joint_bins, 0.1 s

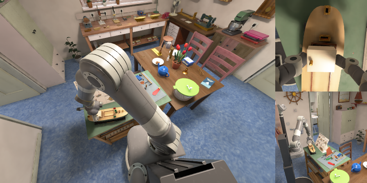R joints -50 31 4 114 -9 34 45, 364 414 128, 3 8 -100, 100 -1 3, 45, tips 0 -35 175, 30 95 176, 0 33 178, -30 101 175. Torso joints 831. Camera 11 142 870, 56 -12 -82, -20 -98 0

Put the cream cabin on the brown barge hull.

129 128 128 129 129 126 128 51 128 128 128 128 128 128 128 128 128 128 128 128 128
